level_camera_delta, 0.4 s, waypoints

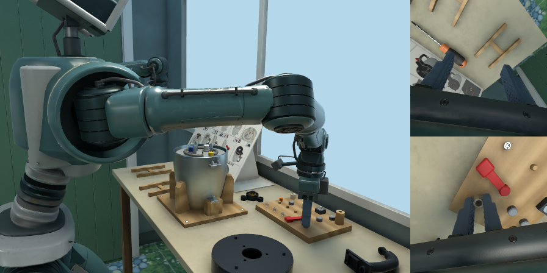R 264 389 806, 0 100 0, 31 0 95, 15. L -165 221 1221, 0 100 0, -84 0 55, 72. Base. Camera 1207, 0 21 98, 100 -1 0

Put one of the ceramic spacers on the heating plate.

R415390554500468500495 B500500500
